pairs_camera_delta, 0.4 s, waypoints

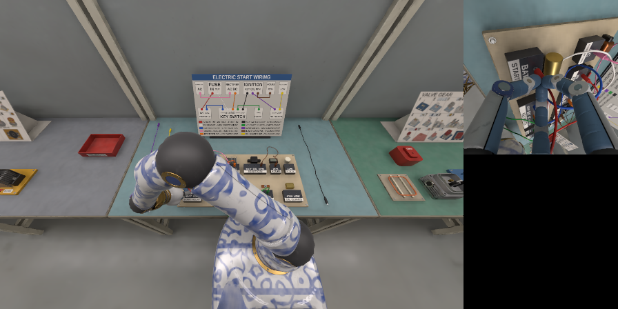R -213 174 725, 26 12 96, 43 -90 -1, 2, tips 0 -8 147, 7 6 145, -7 6 145. Base. Head 0 55. Camera 770, 0 -57 -82

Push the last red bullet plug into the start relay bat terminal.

position x=-3 y=+10 z=+9 rotation rx=-0.5 ry=+0.0 rz=+0.0 grip=-2 thumb thumb_x=+0 thumb_y=+0 thumb_z=+0 index index_x=-13 index_y=-5 index_z=-7 middle middle_x=+13 middle_y=-4 middle_z=-7 | base forward=+0 left=+0 turn_left=+0.0
